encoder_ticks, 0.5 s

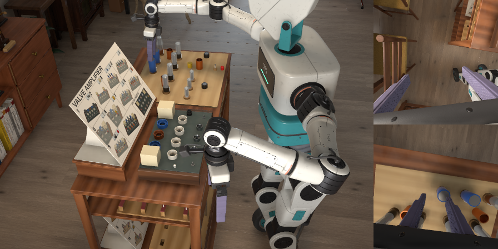R joints 95 60 -98 47 94 -84 4, 536 -594 120, 10 -3 -99, -30 -96 0, 48. L joints 120 76 -100 99 -80 108 -156, 400 441 248, 0 0 -100, 0 -100 0, 128. Torso joints 401. Base. Camera 546 1246 1233, -7 -76 -65, -99 12 -4
3131,2729,936,2581,3116,1098,2094,48,3419,2916,909,3174,1143,3278,271,128,401,0,0,2048

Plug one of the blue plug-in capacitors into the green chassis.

3104,2697,946,2483,3123,1113,2027,48,3419,2915,909,3174,1143,3278,271,128,401,0,0,2048
